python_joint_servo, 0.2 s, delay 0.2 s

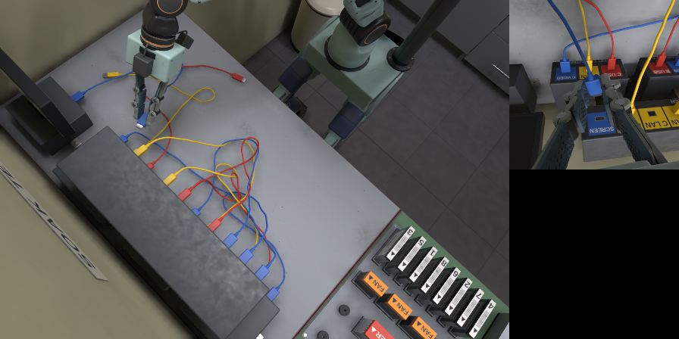R joints 15 29 -10 67 24 64 -45, 673 -159 985, 44 13 -89, -27 96 0, 19. Torso joints 162. Base. Camera 851 229 1786, -31 -15 -94, -69 71 12
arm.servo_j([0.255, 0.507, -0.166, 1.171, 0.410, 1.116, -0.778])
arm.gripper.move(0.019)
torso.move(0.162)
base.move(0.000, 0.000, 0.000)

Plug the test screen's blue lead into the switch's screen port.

arm.servo_j([0.113, 0.542, -0.258, 1.089, 0.310, 1.079, -0.401])
arm.gripper.move(0.000)
